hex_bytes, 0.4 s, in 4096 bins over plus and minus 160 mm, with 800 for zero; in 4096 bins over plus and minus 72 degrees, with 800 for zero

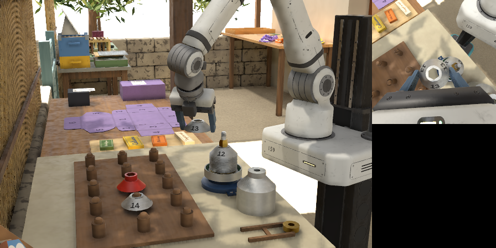R 30 347 1214, 15 87 47, 95 0 -30, 76. Camera 511, 0 27 96, 100 1 0

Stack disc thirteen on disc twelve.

87AAFB8BA8157FD7ED66E
